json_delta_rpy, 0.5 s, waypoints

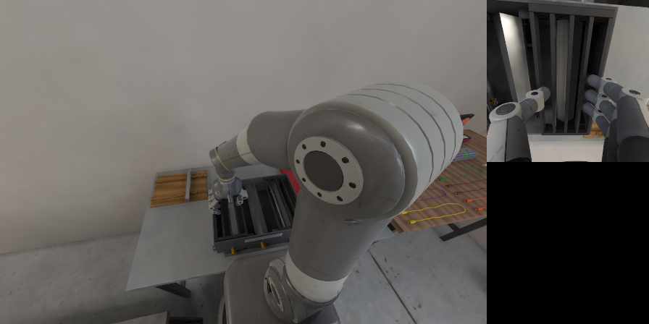R 388 144 154, 0 4 -100, 0 100 4, 66, tips 0 -46 176, 30 43 178, 0 43 178, -30 43 178. Base. Camera 20 143 788, 68 -12 -72, -18 -98 0

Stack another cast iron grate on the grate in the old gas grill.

{"arm": {"position": {"x": -0.6, "y": -0.1, "z": -25.3}, "rotation": {"roll": 0.0, "pitch": -0.1, "yaw": 0.0}, "grip": 0.41, "thumb": {"thumb_x": 0.0, "thumb_y": 0.1, "thumb_z": 0.1}, "index": {"index_x": 0.0, "index_y": -4.0, "index_z": 0.0}, "middle": {"middle_x": 0.0, "middle_y": -4.0, "middle_z": 0.0}, "ring": {"ring_x": 0.0, "ring_y": -4.0, "ring_z": 0.0}}, "base": {"forward": -0.1, "left": 0.0, "turn_left": 0.0}}
